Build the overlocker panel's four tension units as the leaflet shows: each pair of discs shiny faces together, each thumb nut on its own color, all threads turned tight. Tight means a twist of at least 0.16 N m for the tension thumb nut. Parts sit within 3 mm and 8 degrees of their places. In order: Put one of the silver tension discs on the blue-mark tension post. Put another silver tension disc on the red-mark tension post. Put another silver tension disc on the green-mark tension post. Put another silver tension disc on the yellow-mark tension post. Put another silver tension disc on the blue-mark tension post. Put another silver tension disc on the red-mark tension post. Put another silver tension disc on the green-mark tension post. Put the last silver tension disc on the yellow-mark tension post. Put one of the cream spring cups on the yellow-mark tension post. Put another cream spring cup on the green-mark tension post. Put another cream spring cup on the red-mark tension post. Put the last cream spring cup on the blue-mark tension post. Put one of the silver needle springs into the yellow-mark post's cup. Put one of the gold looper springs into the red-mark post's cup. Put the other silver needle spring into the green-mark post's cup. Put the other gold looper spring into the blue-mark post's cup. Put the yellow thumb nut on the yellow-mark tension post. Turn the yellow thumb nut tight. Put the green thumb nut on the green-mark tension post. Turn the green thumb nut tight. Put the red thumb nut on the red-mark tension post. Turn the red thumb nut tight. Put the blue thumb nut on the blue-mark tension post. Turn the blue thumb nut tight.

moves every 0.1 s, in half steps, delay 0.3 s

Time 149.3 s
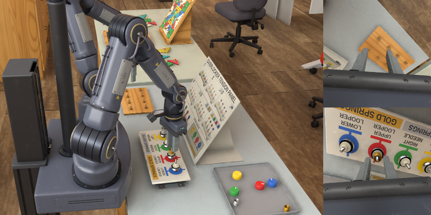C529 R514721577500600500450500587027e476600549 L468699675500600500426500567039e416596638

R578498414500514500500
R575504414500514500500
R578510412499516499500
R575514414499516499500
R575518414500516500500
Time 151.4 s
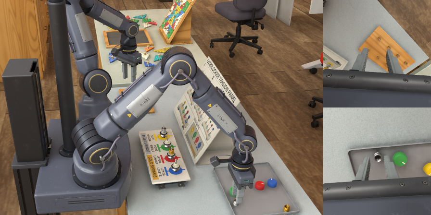C529 R565734522499600500485500599030e513617526 L469699675500600500426500567039e416596638

R497516500e507510510
R497508500
R499504499
R499500499
R499500499500500500480
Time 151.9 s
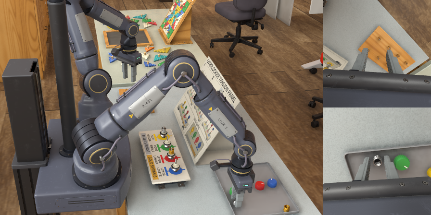C529 R565739523499600500485500599030e516620528 L469699675500600500426500567039e416596638

hold
R499498499
hold
hold
hold
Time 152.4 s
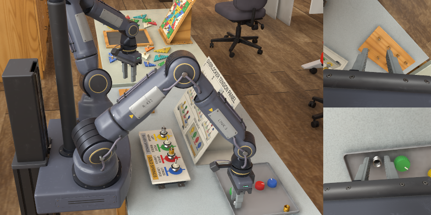C529 R565739523499600500485500599019e516620528 L469699675500600500426500567039e416596638

R496486502500498497500
R495466506
R482446522501496496500
R463436545503494497500
R448438567501494496500
R437450578501494496500
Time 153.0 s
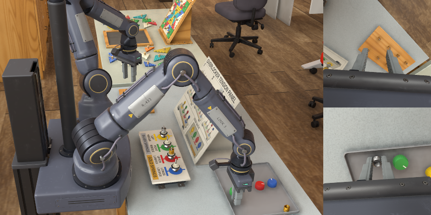C529 R564735524501600500484500599018e512616528 L469699675500600500426500567039e416596638

R434464584501494496500
R433470585501494496500
R432476587501494496500
R430478588501492496500
R432482587501492496500
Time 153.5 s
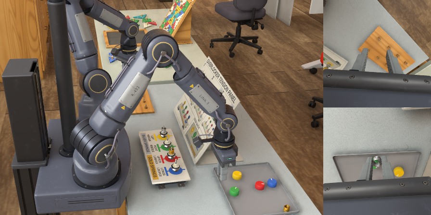C529 R551722542505600502478499598018e495604535 L469699675500600500426500567039e416596638

R430484588501494496500e439486541
R432488587503494497500e440490543
R430490588503494497500
R433494585503494494500
R430496588503494494500
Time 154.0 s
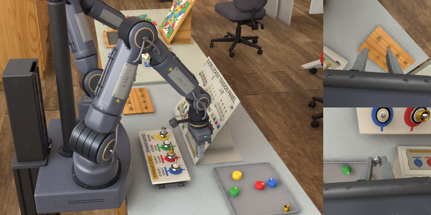C529 R533718565509600503473500596018e479599545 L469699675500600500426500567039e416596638

R432500584501494496500
R434504584501494496500
R445508567501494496500
R463512545
R479512525
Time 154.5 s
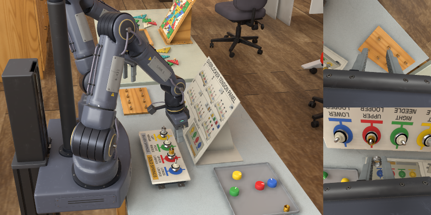C529 R514717590514599505467500594018e464601556 L468699675500600500426500567039e416596638

R492506509
hold
hold
hold
R497514497
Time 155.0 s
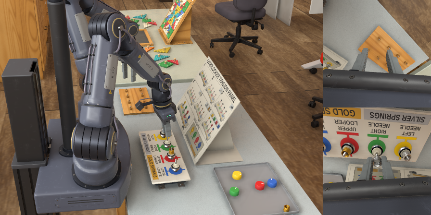C529 R509719597514599505466500594018e461602560 L468699675500600500426500567039e416596638

R496530496
R496532496
R499518499
R500510497
R501504499
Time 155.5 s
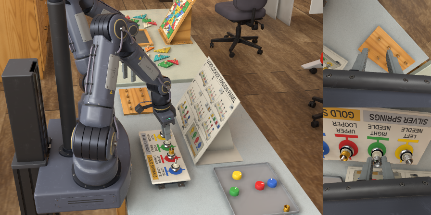C529 R508724596514599505466500594018e462604563 L468699675500600500426500567039e416596638

R503502500
R504500501
R503502500
R501502499499498504500
R500502497499500507500
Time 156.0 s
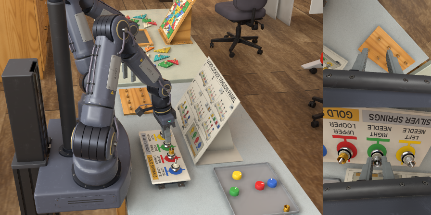C529 R509725597514599505466500594018e464605564 L468699675500600500426500567039e416596638

R500502497497500509500
hold
hold
hold
R499500499496500510500
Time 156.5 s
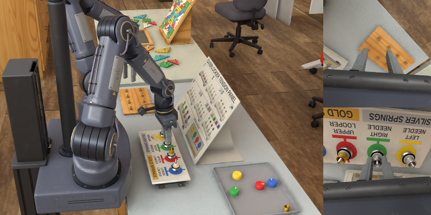C529 R509726597509599504465500594018e467606564 L469699675500600500426500567039e416596638

R499502499492500520500
R501504499495500517500
R500504497499500507510
R499502499500500500509
hold
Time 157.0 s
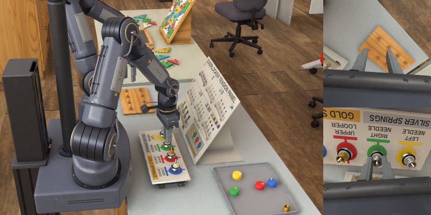C529 R509727597500600500465500594018e472607564 L469699675500600500426500567039e416596638

hold
hold
hold
R500496497
R500478497
